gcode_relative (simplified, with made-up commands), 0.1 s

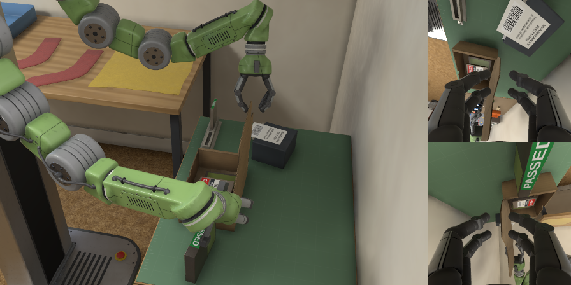R 625 -190 178, 15 72 -68, -98 22 2, 31, tips 18 -24 146, 18 24 147, -18 24 146, -18 -23 146. L 626 171 217, 8 -40 -91, 97 22 -1, 31, tips 18 24 146, 18 -23 146, -18 -24 146, -18 24 146. Base. Camera 734 -949 978, -15 77 -63, 98 20 1

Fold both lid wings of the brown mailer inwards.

T1 G91 G1 X0.2 Y1.2 Z-1.7 A0.0 B0.0 C0.0 S31.7
T2 G91 G1 X0.1 Y-0.4 Z-1.3 A0.0 B0.0 C0.0 S31.3
